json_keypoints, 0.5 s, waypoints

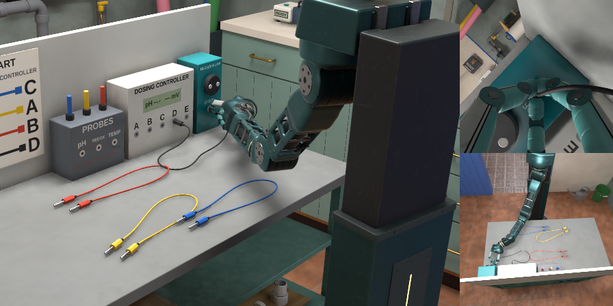R 754 -270 65, 92 -17 -36, 6 96 -28, 5, tips 0 -5 152, 5 3 153, -18 11 152. Base. Camera -918 1075 849, 71 -59 -39, -62 -78 4
{"arm": {"points": [644.4, -250.3, 109.0, 753.7, -282.0, 68.8, 755.2, -258.2, 62.0], "thumb": [0.0, -4.7, 152.4], "index": [5.1, 3.0, 152.9], "middle": [-18.5, 10.7, 152.0]}, "base": [0.0, 0.0, 0.000]}

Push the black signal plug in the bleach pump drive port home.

{"arm": {"points": [651.6, -250.3, 112.1, 760.9, -279.9, 71.0, 762.2, -260.7, 65.5], "thumb": [0.0, 8.3, 144.5], "index": [-11.9, -7.1, 140.5], "middle": [-2.1, 1.4, 143.7]}, "base": [0.1, 0.0, 0.000]}
